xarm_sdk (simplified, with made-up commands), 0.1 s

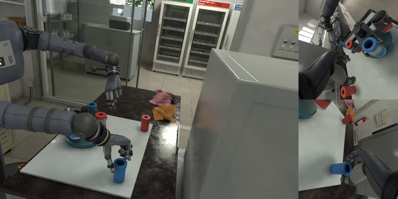R 769 -183 93, 35 -8 -93, 34 94 5, 60, tips 15 9 125, 23 84 126, 6 85 126, -10 41 65, -22 39 60. L 618 117 166, 30 3 -95, -19 98 -3, 57, tips 15 -11 124, 24 -82 125, 7 -83 125, -10 -41 62, -22 -40 56. Camera 935 -724 599, -16 90 -40, 97 23 13
right.set_servo_cartesian([769.2, -183.0, 92.8, 177.1, 21.1, 159.3])
right.set_gripper_position(533)
right.move_thumb(14.7, 9.5, 124.8)
right.move_index(23.5, 84.3, 125.7)
right.move_middle(5.9, 85.1, 125.7)
right.move_ring(-9.8, 40.7, 65.4)
right.move_little(-21.6, 39.2, 59.9)
left.set_servo_cartesian([618.2, 117.4, 166.2, -178.1, 17.2, -168.5])
left.set_gripper_position(502)
left.move_thumb(15.2, -10.8, 124.3)
left.move_index(23.6, -82.1, 125.4)
left.move_middle(6.5, -82.8, 125.4)
left.move_ring(-10.1, -41.0, 62.1)
left.move_little(-22.1, -40.1, 55.8)

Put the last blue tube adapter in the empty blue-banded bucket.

right.set_servo_cartesian([769.2, -183.4, 92.9, 177.1, 21.0, 159.3])
right.set_gripper_position(534)
right.move_thumb(14.8, 9.2, 124.8)
right.move_index(23.4, 84.5, 125.7)
right.move_middle(5.8, 85.3, 125.8)
right.move_ring(-9.8, 40.8, 65.0)
right.move_little(-20.9, 39.0, 59.5)
left.set_servo_cartesian([668.1, 139.0, 152.6, -178.1, 18.8, -161.4])
left.set_gripper_position(497)
left.move_thumb(15.2, -10.7, 124.4)
left.move_index(23.6, -81.8, 125.4)
left.move_ring(-10.1, -40.8, 64.0)
left.move_little(-21.8, -40.2, 56.7)
